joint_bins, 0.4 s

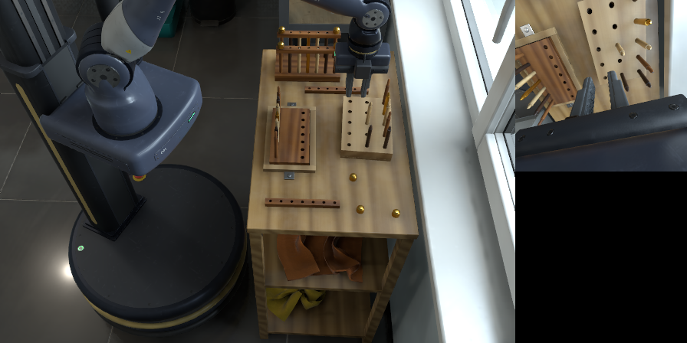R joints -29 46 70 0 64 95, 524 257 154, 0 0 -100, 91 41 0, 22. Torso joints 467. Base. Camera 749 -577 992, -31 51 -80, 88 47 -4

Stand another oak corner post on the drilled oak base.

137 167 64 128 153 119 50 128 128 128 128
